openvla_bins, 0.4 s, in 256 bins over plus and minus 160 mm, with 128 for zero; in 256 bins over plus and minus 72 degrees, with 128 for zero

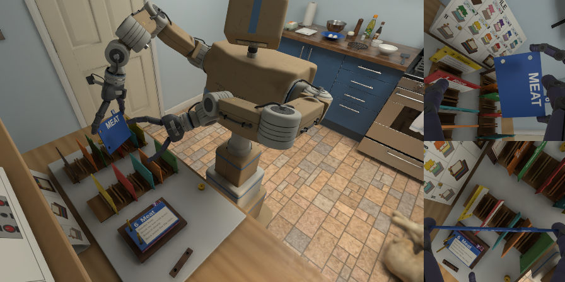R -351 -67 773, -33 81 48, 16 -46 88, 126, tips 0 -84 140, 0 83 140. L -233 0 741, -92 37 7, -38 -88 -27, 125, tips 0 72 146, 0 -71 147. Base. Camera 786, 4 -74 -67

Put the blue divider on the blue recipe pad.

154 127 124 126 143 131 255 128 127 128 128 127 128 99 102 155 131 120 134 254 128 128 128 128 128 128 128 128 128
